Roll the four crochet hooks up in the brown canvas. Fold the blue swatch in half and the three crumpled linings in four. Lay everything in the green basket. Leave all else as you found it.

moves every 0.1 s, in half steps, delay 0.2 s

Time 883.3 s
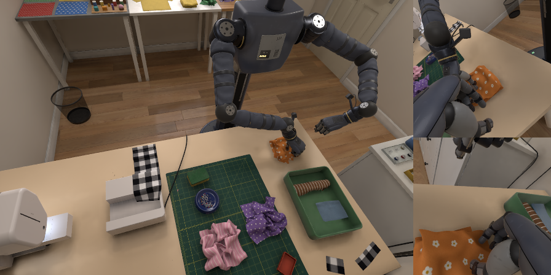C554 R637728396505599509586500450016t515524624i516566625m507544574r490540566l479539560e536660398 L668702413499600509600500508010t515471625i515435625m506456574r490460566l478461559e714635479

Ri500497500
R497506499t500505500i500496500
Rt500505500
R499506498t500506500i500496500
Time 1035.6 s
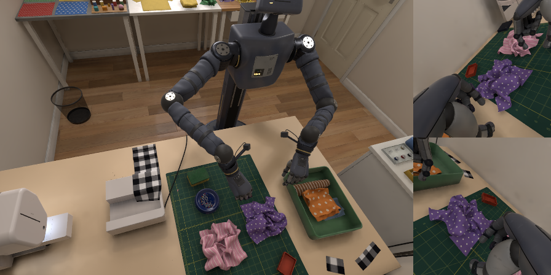C554 R557706326515599501559492419019t515523624i515570625m506543574r490540566l479539559e480656401 L604704342486598487525516596019t515477624i515430626m506457574r490460566l479460559e668675430

R516516487501490506500 L494512489497520486500
R514518488501492506500 L494512489497520486500
R514518488500492504500 L495514487495518487500
R513518486500492504500 L494516488496518488500
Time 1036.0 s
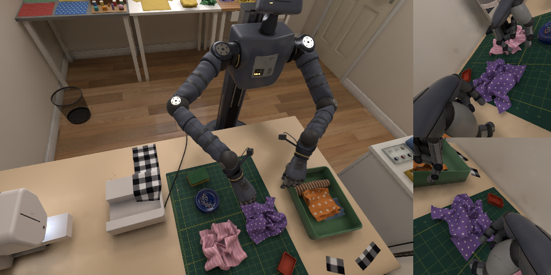C554 R560710323510599503564496424019t515523624i515570625m506543574r490540566l479539559e486657398 L603706339494599487541515590019t515477624i515430626m506457574r490460566l479460559e666672428

R511518487501492506500 L494518488498520488500
R511520487503492505500 L495518487497520486500
R510522488502494504500 L494518488495518487500
R509522486 L494522488495518487500
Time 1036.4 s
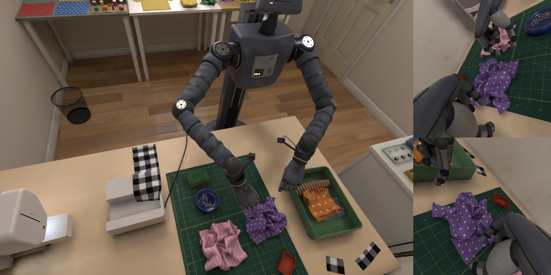C554 R562713320507600504568499427019t515523624i515570625m506543574r490540566l479539559e490658395 L602709336500599485553513584019t515477624i515430626m506457574r490460566l479460559e664671426

R510522488 L495524487495520487500
R507524487 L494528485497516490500
R505526488 L496536484498512492500
R504522491 L495542487
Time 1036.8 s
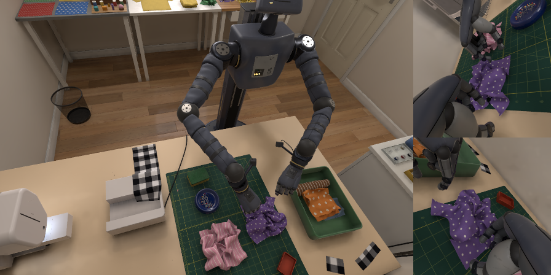C554 R564719317505600505570500429019t515523624i515570625m506543574r490540566l479539559e497661393 L601715333509598481567509574019t515477624i515430626m506457574r490460566l479460559e658670424

R503518494 L498540488
R502512495 L498532492
R503508496 L500522496
R502504499
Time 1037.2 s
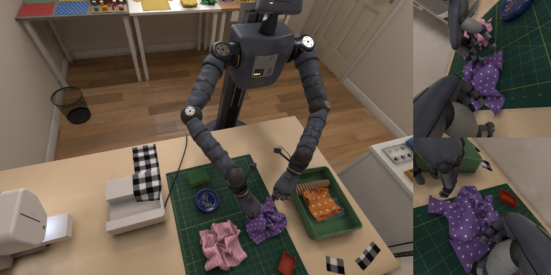C554 R565724315505600505570500429019t515523624i515570625m506543574r490540566l479539559e499663393 L600723330511597480570507571019t515477624i515430626m506457574r490460566l479460559e653672424

L500502500
hold
L500500500
R500502500 L500502500
R502512499 L500512500
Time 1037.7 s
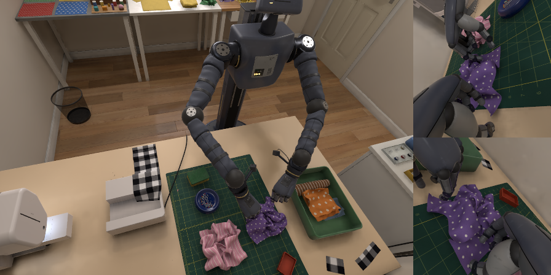C554 R565724315505600505570500429019t515523624i515570625m506543574r490540566l479539559e500664393 L600725329510597480569507572019t515477624i515430626m506457574r490460566l479460559e652672424

R502520499 L500520500
R500512500 L501512502
L498500501
R501500502
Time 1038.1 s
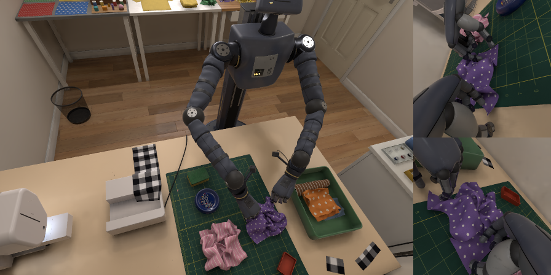C554 R565727315505600505570500429019t515523624i515570625m506543574r490540566l479539559e501665393 L600728329510597480569507572019t515477624i515430626m506457574r490460566l479460559e651673424

R501502502 L500500500
R501506502 L502504499
R500506500 L500506500
L500504500
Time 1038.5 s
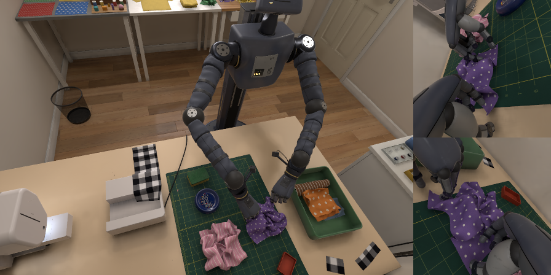C554 R565728315505600505570500429019t515523624i515570625m506543574r490540566l479539559e501665393 L600728329510597480569507572019t515477624i515430626m506457574r490460566l479460559e651673424

hold
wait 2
R500502500
R500504500 L500504500
R500504500
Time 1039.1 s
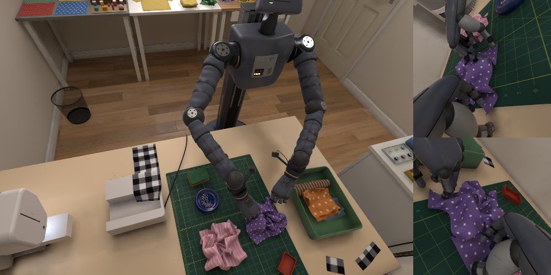C554 R565728315505600505570500429019t515523624i515570625m506543574r490540566l479539559e501666393 L600728329511597480569507572019t515477624i515430626m506457574r490460566l479460559e651674424

R500506500 L502506499
hold
R500508500
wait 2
Rt500505500i500496500 Lt501496501i500506500
hold
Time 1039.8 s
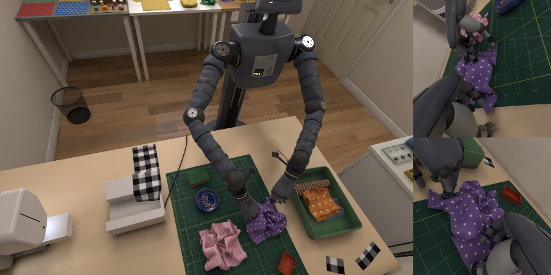C554 R565728315505600505570500429019t515523624i515570625m506543574r490540566l479539559e501666393 L600728329511597480569507572019t515477624i515430626m506457574r490460566l479460559e650674424

Ri500495500 Lt500495500i500506500
R500508500t500505500i500495500 Lt500493500i500507500
Rt500505500i500495500 Lt500492499i500506499
Rt500505500i501494500 Li501507500
